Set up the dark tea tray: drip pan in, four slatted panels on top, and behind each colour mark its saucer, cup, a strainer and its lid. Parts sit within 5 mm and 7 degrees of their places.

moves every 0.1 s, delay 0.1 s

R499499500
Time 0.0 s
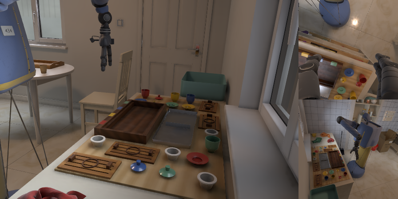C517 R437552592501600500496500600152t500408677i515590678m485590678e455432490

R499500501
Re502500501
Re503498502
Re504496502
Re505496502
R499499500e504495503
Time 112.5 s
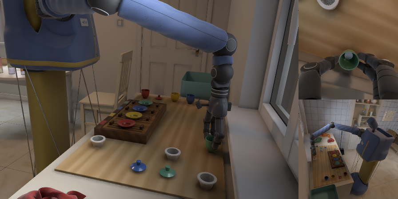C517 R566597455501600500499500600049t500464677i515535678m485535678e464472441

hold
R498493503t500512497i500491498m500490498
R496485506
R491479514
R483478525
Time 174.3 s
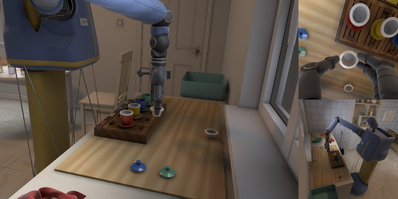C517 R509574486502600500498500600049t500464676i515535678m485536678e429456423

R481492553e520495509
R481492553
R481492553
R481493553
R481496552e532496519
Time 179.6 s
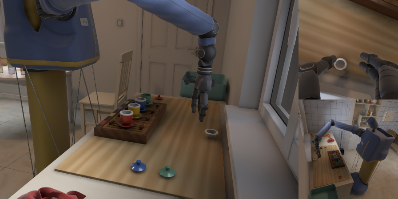C517 R564585491500600501499499600068t500454677i515544678m485545678e472459449

R525510486
R513507493
R504502499
hold
hold
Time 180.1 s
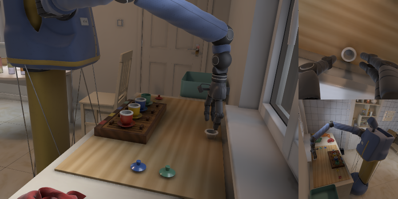C517 R573589485501600501499499600068t500454677i515544678m485545678e476462453

R498498502499500500500
hold
hold
hold
R500507501
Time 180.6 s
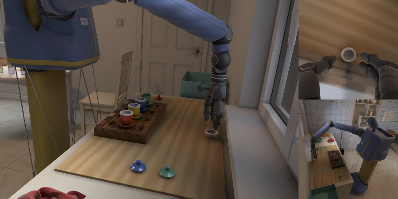C517 R573589485501600500499500600068t500454677i515544678m485545678e476462453

R500515501
R500520501500499500500
R500519501
R499515501
R498511502
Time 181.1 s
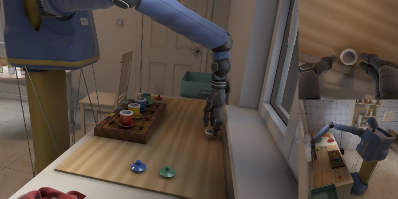C517 R573597485501600500498500600068t500454677i515544678m485545678e478466454

R499505502
hold
hold
hold
Rt500505500i500495500m500495500
hold
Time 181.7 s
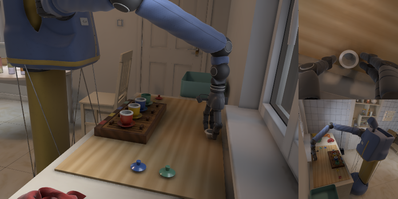C517 R573601485501600500498500600067t500454677i515544678m485545678e478469454

Rt500505500i500495500m500495500
Rt500505500i500495500m500494500
Rt500505500i500495500m500494500
Rt500505500i500495500m500494500
Rt500500499i500499500m500494500
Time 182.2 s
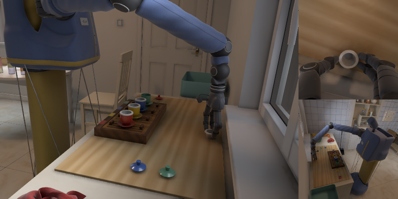C517 R573601485501600500498500600053t500462677i515537678m485536679e478469454

Rt500503499i500498499m500498499
Rt500508499i500495499m500496499
Rt500512498i500493499m500494498
R498493501i500492499m500493498
R498484502i500491498m500491498e499492499
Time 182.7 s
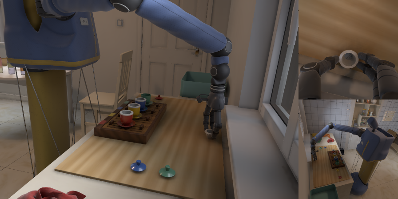C517 R573600485501600500498500600050t500463677i515536678m485535678e478468454

R495473506e497486498
R489464511e493482495
R480463519e490484492
R472466528e487483490
R465473535
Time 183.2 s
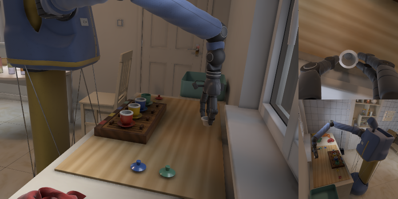C517 R565584493502600500498500600050t500463677i515536678m485534678e472458450

R462480538
R461486540
R460491541e495497496
R459493541e497499497
R459494541e500500500
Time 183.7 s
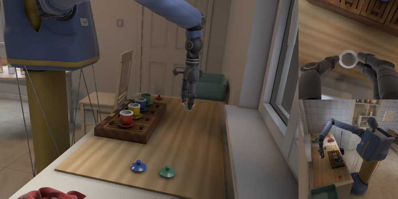C517 R545577514502600499498501600050t500463677i515536678m485534678e468454446

R459495542e502500502
R460494542e504500504
R460493541e505500504
R460494541e507497506
R459495542e511483513
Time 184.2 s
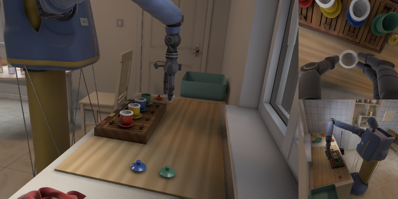C517 R524574535502600500498500600050t500463677i515536678m485534678e470452449

R460495542e514482517
R460494541e515491517
R460496540e516499516
R464499536e517502518
R471503530e515505515
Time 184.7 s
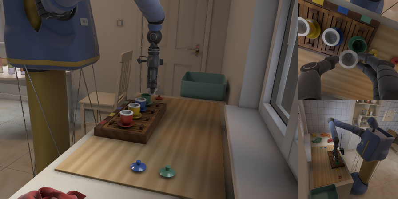C517 R503573556502600500498500600049t500463677i515536678m485534678e480447460

R480504521501500500500e510506511
R490501510
R497499503
hold
R500499501
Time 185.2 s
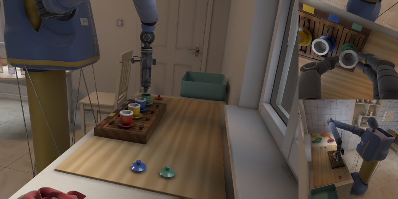C517 R498574561502600501498499600049t500463677i515536678m485534678e483448463

hold
hold
hold
hold
R500506501
R501513502499501501500
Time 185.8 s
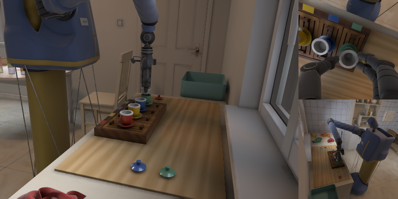C517 R498576561502600501498499600049t500463677i515536678m485534678e483449463

R500515502
R500514501500500500500
R499511501
R498507501
R498503501
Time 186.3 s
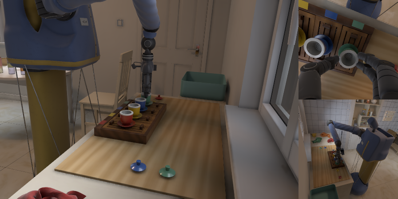C517 R498583562501600500499500600049t500463677i515536678m485534678e485454464

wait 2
Rt500505499i500496500m500496500
Rt500500499i500499500m500499500
Rt500498500i500501500m500501500
Rt500497500i500503500m500503500
Rt500497500i500504500m500504500
Rt500494500i500506500m500507500
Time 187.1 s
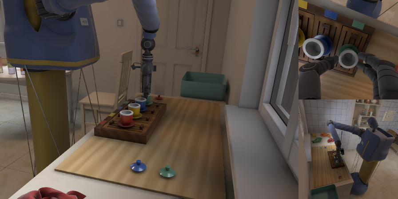C517 R498583561501600500499500600055t500460677i515538678m485537678e485455464

Rt500496500
Ri500503500
hold
hold
R499494501
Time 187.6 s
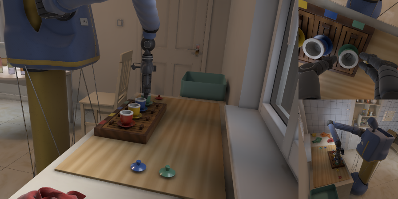C517 R498583561501600500499500600064t500456676i515543678m485543678e485455464

R499484501
R499482501
hold
R500497502
hold
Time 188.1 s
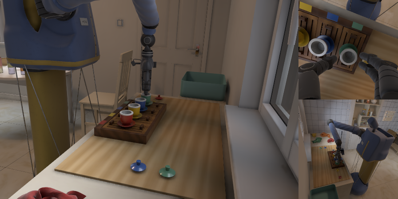C517 R498578561501600500499500600064t500456676i515543678m485543678e484451463

hold
R500489504500499500500t500508500i500492500m500491500e498491500
R503481509500498500500t500512500i500488500m500488500
R509484522500497500500t500512500i500488500m500488500
R515495534499495500500t500512500i500488500m500487500
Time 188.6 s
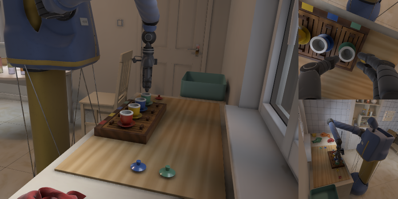C517 R500573564501600501497499600047t500465677i515534678m485534678e485448465

R519506541499494500500t500504500i500497500m500497500e528504538
R521514542500493500500t500504499i500497499m500497499e527510538
R517523537500493500500t500503500i500496500m500496500e524518533
R512529529501494500500t500504500m500495500e519524527
R507531518501496499500t500504500i500496500m500495500
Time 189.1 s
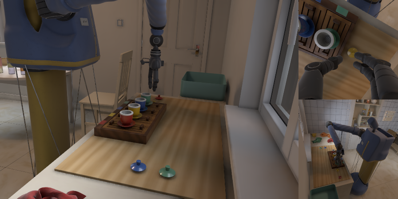C517 R510583585500600500484500599028t500474676i515525678m485524678e501453488

R503527509501497499500t500502500i500499500m500498500
R500516503500498499500t500505499i500496499m500496499
Rt500501500i500499500m500499500
Rt500504499i500496499m500496499
R499499501t500498501i500499501m500501501
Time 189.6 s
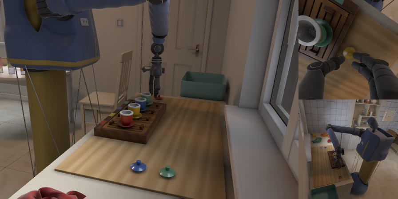C517 R511590587500600500481500598020t500478676i515522678m485521678e503459491

Rt500498501
hold
Rm500501500
hold
R499500501
R499506501
R499514501
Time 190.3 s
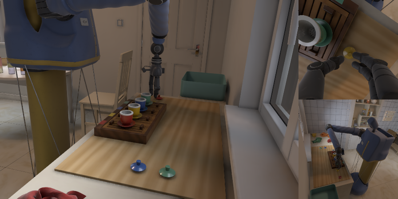C517 R511591587501600500481500598022t500477677i515521679m485521678e503459490

R499519501
R499519501e501514498
R499516501501500499500e500511499
R499512502e500509499
R499505501e499506497
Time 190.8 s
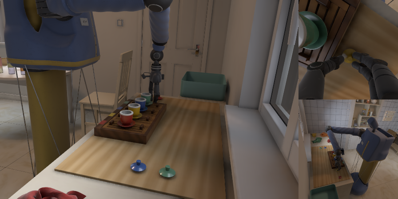C517 R511601587501600501481500598022t500477677i515521679m485522678e504466491

Re499504498
hold
hold
R499499501t500505500i500495500m500495500
Ri500494500m500494500
Rt500505500i500494500m500494500
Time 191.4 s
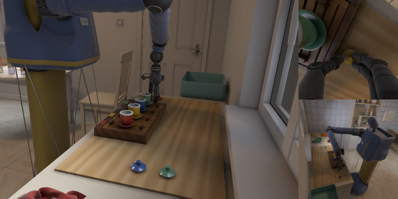C517 R511601587501600501481499598020t500478677i515520679m485521678e504467491

Rt500505500i500494500m500494500
Rt500505500i500494500m500494500
Rt500505500i500494500m500494500
Rt500501500i500494500m500497500
Rt500503498i500497498m500497498
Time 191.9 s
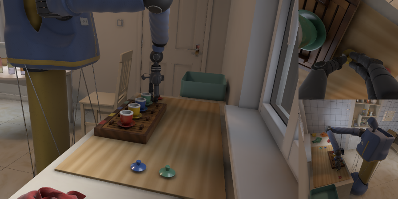C517 R511601587501600501481499598004t500485677i515511679m485512679e504467491

hold
Rt500506498i500497498m500496498
R499497501t500505499m500496499
R499490501
R499480501
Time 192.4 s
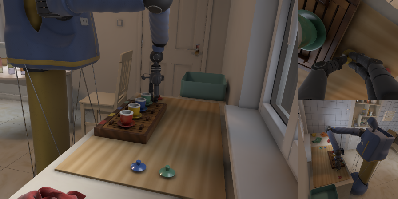C517 R511601587501600501481499598002t500486677i515510678m485512678e504466491

R499468499
R498459496
R496452490e487465485
R493452483499500501500e483463479
R489460471e476471468
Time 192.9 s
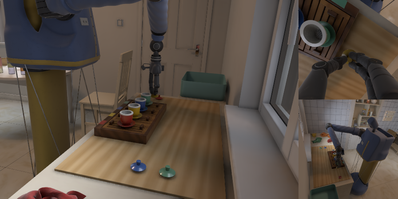C517 R510584585502600501481499598002t500486677i515510678m485512679e500454486

R486471461e470482458
R484484453e465490452
R483493451e463498451
R482497450e461503453
R482497450e457501452
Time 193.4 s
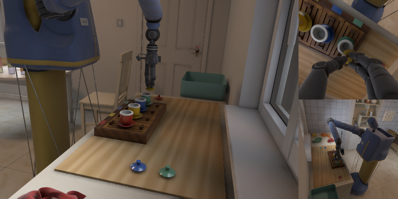C517 R503571563501600501481499598002t500486677i515510678m485512679e484445465

R482497450e454501454
R482497450e452505457
R482497450e448506457
R482497450e445506459
R482498451e445508463
